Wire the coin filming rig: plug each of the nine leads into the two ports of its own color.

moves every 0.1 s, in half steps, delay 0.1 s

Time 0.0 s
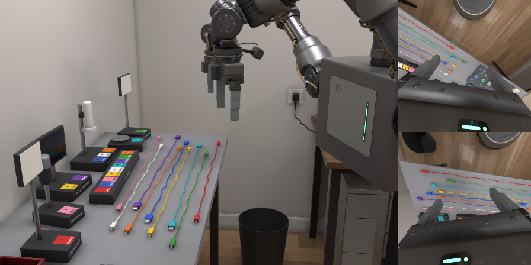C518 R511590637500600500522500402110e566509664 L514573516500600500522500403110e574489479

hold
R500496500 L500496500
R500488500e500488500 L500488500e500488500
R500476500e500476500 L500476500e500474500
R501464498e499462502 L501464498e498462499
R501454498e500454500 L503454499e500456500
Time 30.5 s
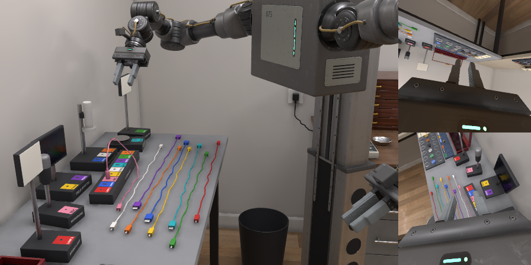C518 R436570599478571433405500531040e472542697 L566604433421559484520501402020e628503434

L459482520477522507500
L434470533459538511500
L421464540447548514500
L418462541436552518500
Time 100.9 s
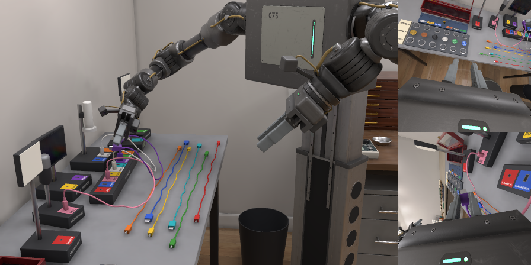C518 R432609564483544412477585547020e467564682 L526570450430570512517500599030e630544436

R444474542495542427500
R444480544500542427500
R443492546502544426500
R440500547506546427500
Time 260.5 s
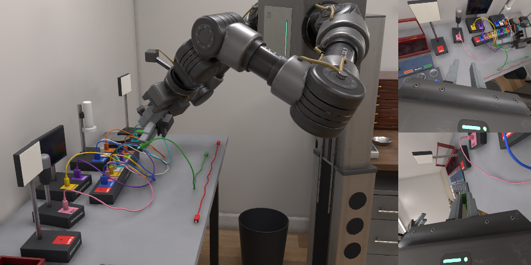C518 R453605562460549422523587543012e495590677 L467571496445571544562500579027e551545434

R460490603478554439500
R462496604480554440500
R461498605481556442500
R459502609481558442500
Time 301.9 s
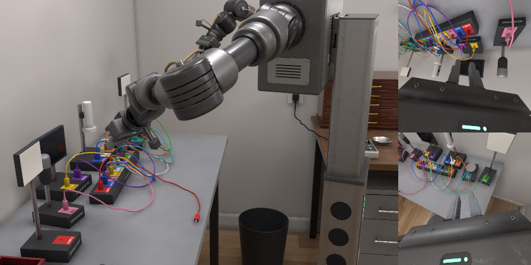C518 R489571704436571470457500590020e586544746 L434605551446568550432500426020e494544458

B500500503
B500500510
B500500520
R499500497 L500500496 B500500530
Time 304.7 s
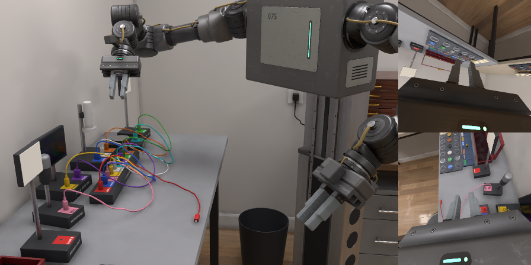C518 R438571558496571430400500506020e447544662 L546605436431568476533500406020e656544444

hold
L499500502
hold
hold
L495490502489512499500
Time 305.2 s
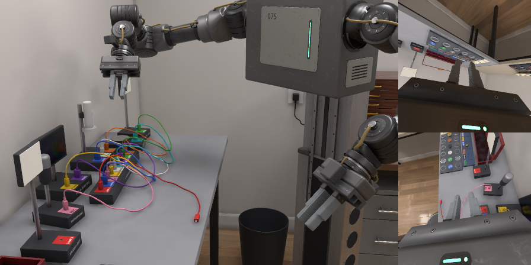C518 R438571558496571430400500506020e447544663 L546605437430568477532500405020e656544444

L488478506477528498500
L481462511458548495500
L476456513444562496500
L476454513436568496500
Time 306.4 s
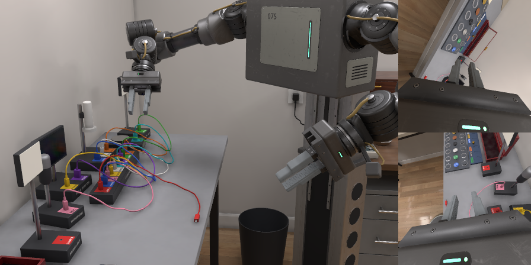C518 R459585552494568427400499507032e450558659 L534585443417556495445418486020e654541442

R606572469491502500500 L478472514426564493500
R603574469491502500500 L477472516427564494500
R599578470491504500500 L477472516427566494500
R584586469491504500500 L477474516430566493500
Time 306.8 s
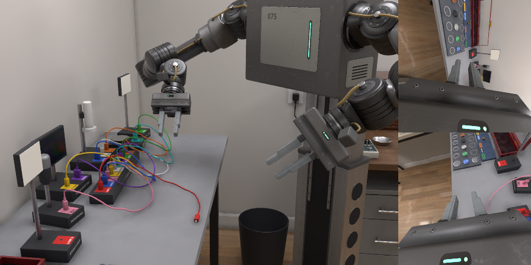C518 R477598546493564423400500509032e456572653 L530580446419558501448426543020e649543440

R566600469491502500500 L475474515432566494500
R544614472493502501500 L474476518435568493500
R527620475493504501500 L471476519436568494500
R515616478495504502500 L468478520440564496500
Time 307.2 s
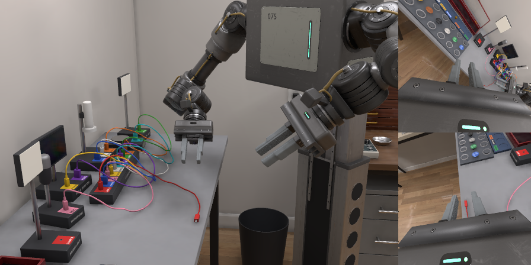C518 R491617540492560420401501511032e483599656 L526575449423564509477460589020e638544437

R505604480 L467482518449558496500
R499578484 L473486514463546498500
R496554489 L480490510476532500500
R497528496 L489496508487516498500
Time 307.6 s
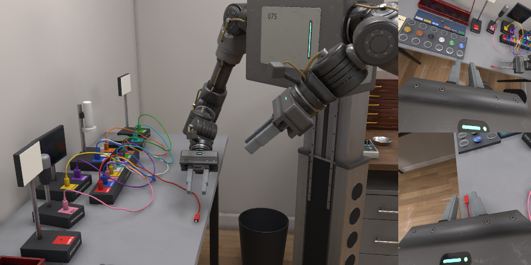C518 R494639535490558419401501512032e506610657 L519571452430570515518496598020e623543433

hold
R500500500
hold
hold
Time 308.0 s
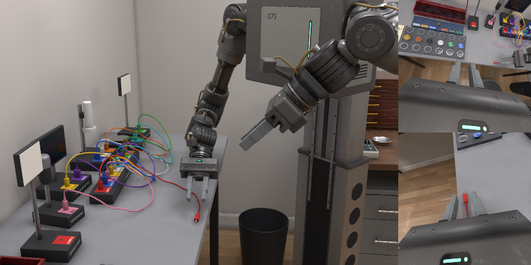C518 R494641535490558419401500512032e506610657 L518571453431571516522500597020e622543433

hold
R502508492499500502489
R502516486
R505526480500502500500
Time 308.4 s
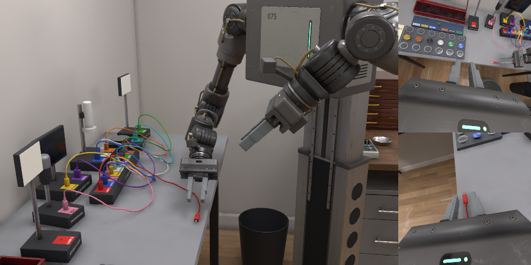C518 R494642534490557419401500513021e507610656 L518571453431571516522500597020e622543433

R501532479500504500500
R502534481
R499532488
R499526493
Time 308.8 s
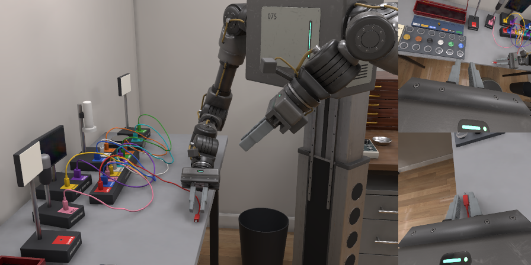C518 R494649530488557419401500514021e510612652 L518571453431571516522500597020e622543433

R499518497
hold
hold
R500500500
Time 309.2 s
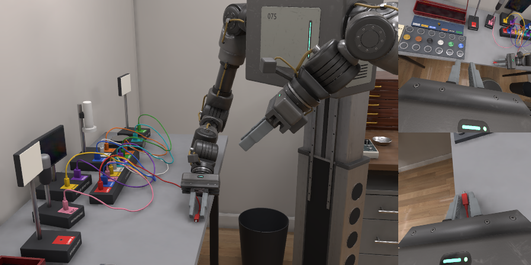C518 R494652530488557419401500514021e511613651 L518571453431571516522500597020e622543433

R500500500500500500479
hold
hold
hold
hold
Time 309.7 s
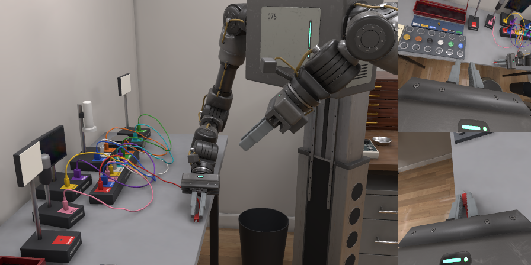C518 R494652530488557419401500514012e511613651 L518571453431571516522500597020e622543433

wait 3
R499476502
R499450502499502497500
R495412497494514484500
R487392494486528469500
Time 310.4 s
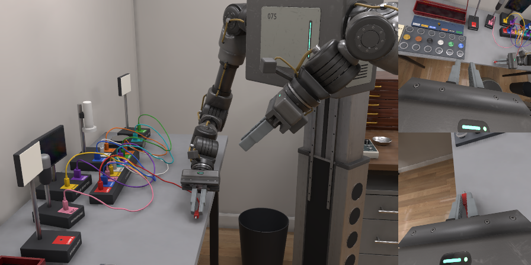C518 R494645530488557419401501515012e509612651 L518571453431571516522500597020e622543433

R471390486481538456500
R454404476478544448500
R439422469478544445500
R433436468477546442500 L498500499
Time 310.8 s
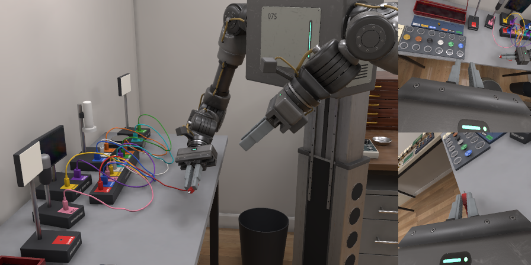C518 R489627527483552416411529535012e506612649 L518571453431571516522500597020e622543433

R431444467477544440500e481502451
R433452468477544440500e485502448
R433456468477544440500e481500447
R435460469478544439500e482498445
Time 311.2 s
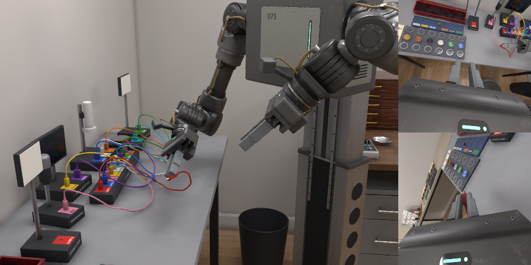C518 R475615521477546414444566551012e502612639 L518571453431571516522500598020e621543433

R433464468479544437500e483496439
R433470468479542437500e483492434
R433474468482542436500e483490430
R433476468483544434500
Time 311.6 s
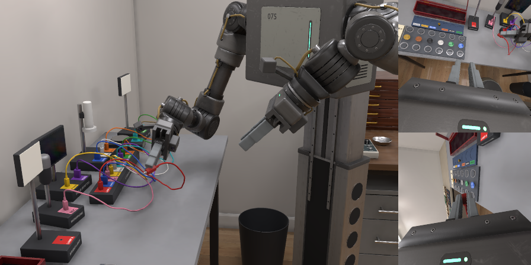C518 R462608514471545415493587549012e498611627 L518571453431571516522500598020e621543433

R432480465484546435500
R432486465486546436500
R430492465489548435500
R430496465491550436500
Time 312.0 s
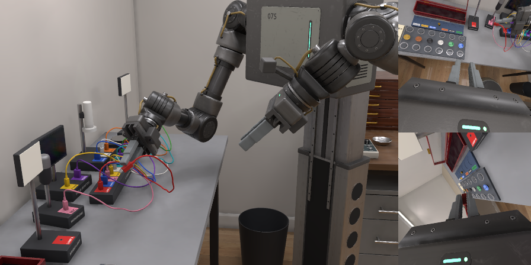C518 R447604507467551420551581530012e495607607 L518571453431571516522500598020e621543433

R430502465492552438500
R429508464493554439500
R429516464494554442500
R427524463496558443500
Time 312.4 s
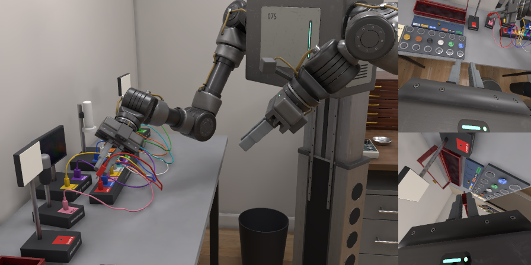C518 R434604500464560428583556505012e494602594 L518571453431571516522500598020e621543433

R427538467499560446500
R429554473500562449500
R437578483501564452500
R450598494501562456500
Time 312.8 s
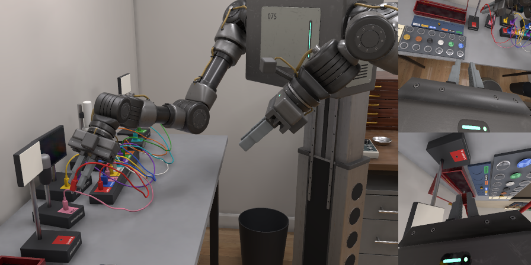C518 R418613492464575444592516464012e486589579 L518571453431571516522500598020e621543433

R463604504501548470500
R474600508501532483500
R483578507501516494500
R490552506
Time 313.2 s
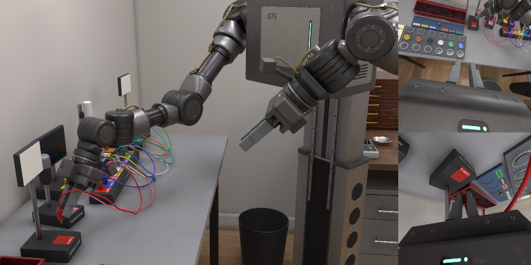C518 R412633492465582455579499438012e483582575 L518571453431571516522500598020e621543433

R493526505
hold
hold
hold
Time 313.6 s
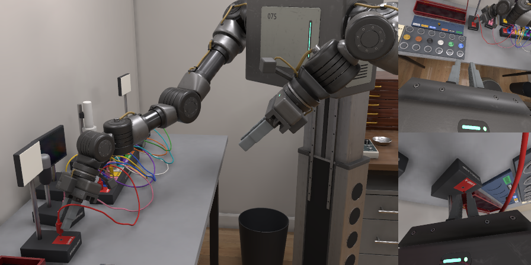C518 R411638493464582455578499437012e482581575 L518571453431571516522500597020e621543433

hold
hold
hold
hold
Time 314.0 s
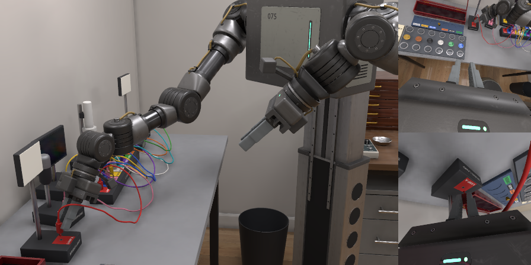C518 R411638493464582455578500437012e482582575 L518571453431571516522500597020e621543433

hold
hold
hold
R500502500
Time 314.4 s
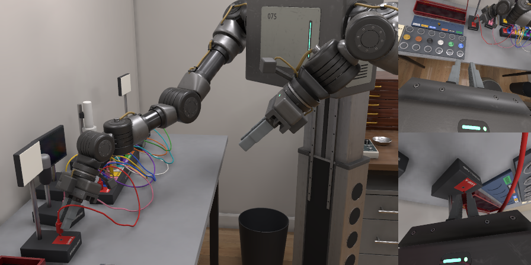C518 R411638493464582455578500437012e482582575 L518571453431571516522500597020e621543433

R500508500
R500510500502500501500
R502512501
R502512501
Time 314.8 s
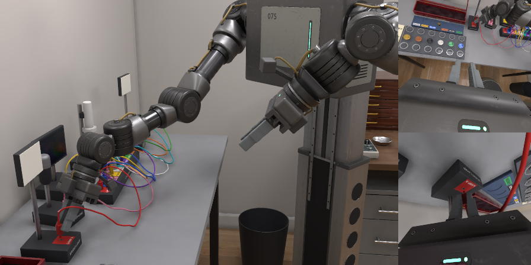C518 R411640493464582456578500437012e482581574 L518571453431571516522500597020e621543433

R500512500
R500512500
R500512500
R500516500
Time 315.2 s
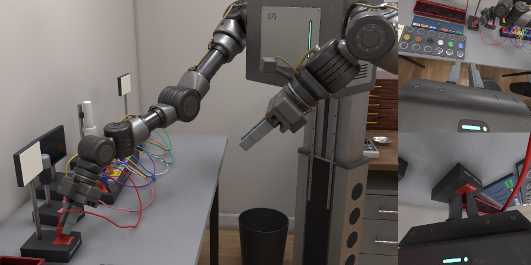C518 R411641493464582456578500437012e482580574 L518571453431571516522500597020e621543433

R500518500
R500522500
R500524500
R500526500 L497502496500500500500
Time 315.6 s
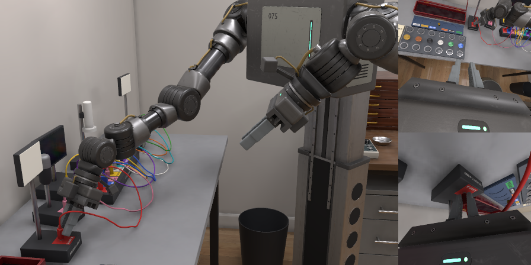C518 R411642493463581455578501437012e481580574 L519571454431571516522500597020e621543433

R500526500
R500532500
R500536500
R499540502
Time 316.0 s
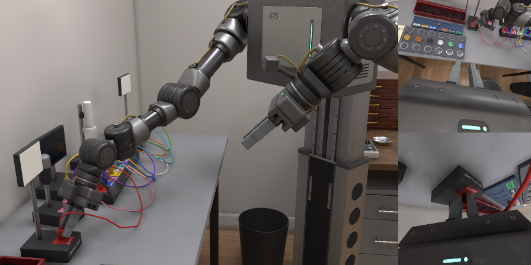C518 R411643493463581455578501437012e481578573 L519570454431571516522500597020e622543433

R494508495501500498500 L490506493
hold
R494508495
hold
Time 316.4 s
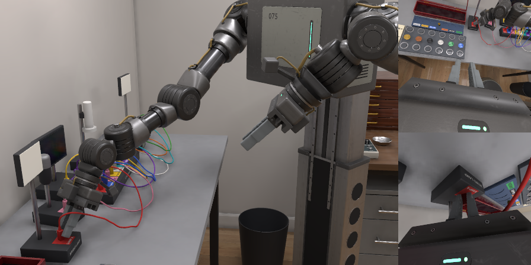C518 R411643493464582455578500437012e481579573 L519571453431571516522500597020e622543433

hold
hold
R496506498500500500500
hold
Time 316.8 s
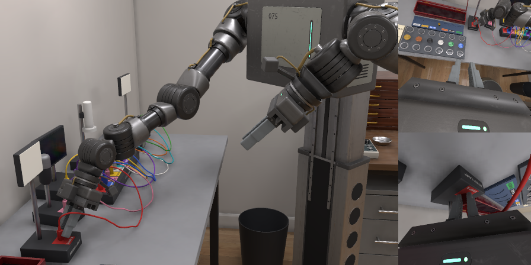C518 R411643493464582455578500437012e481579573 L519571453431571516522500597020e622543433

hold
hold
R498502499
hold
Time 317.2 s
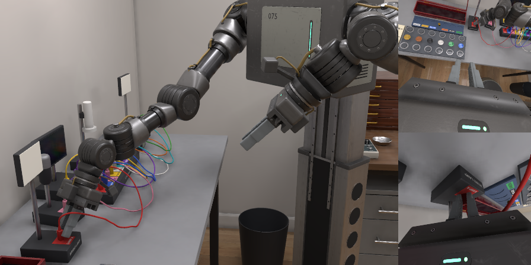C518 R411643493464582455578500438012e481579573 L519571453431571516522500598020e622543433

hold
R498502499500500500500
R498502499500500500510
R498502499500500500508
